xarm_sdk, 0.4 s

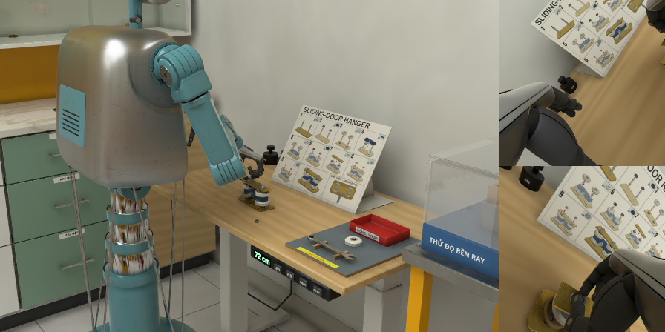R 418 -69 68, 0 -1 -100, 96 -29 0, 3, tips 18 33 106, 18 58 107, 6 44 71. L 417 199 143, 0 0 -100, -93 36 0, 96, tips 15 12 123, 21 -106 124, 4 -106 125. Base. Camera -779 -1623 749, 58 76 -31, 79 -61 0
right.set_servo_cartesian([417.5, -68.6, 67.7, 179.8, 0.6, 72.9])
right.set_gripper_position(24)
right.move_thumb(18.2, 33.0, 106.0)
right.move_index(18.4, 57.6, 107.5)
right.move_middle(6.4, 43.6, 71.3)
left.set_servo_cartesian([417.5, 199.0, 143.0, -179.9, 0.0, -111.0])
left.set_gripper_position(850)
left.move_thumb(15.1, 12.0, 123.1)
left.move_index(21.2, -105.7, 124.2)
left.move_middle(4.1, -106.2, 125.3)
base.move(0.0, 0.0, 0.0)

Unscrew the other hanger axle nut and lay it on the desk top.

right.set_servo_cartesian([419.7, -66.4, 68.3, 180.5, 0.4, 126.6])
right.set_gripper_position(0)
right.move_thumb(17.4, 35.2, 105.0)
right.move_index(19.4, 54.5, 106.4)
right.move_middle(6.4, 43.7, 66.3)
left.set_servo_cartesian([417.4, 199.0, 142.8, -179.9, 0.1, -110.9])
base.move(-0.1, 0.0, 0.0)
